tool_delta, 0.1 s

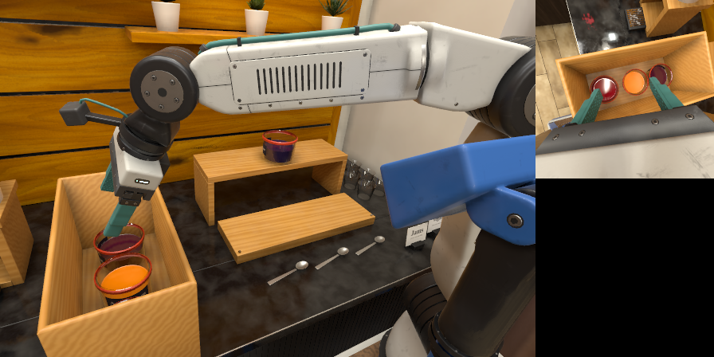R -222 281 394, -49 87 3, -41 -27 87, 83. Camera 586, 4 48 88, 100 -7 0

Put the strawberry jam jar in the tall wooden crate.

R498499476492517499513
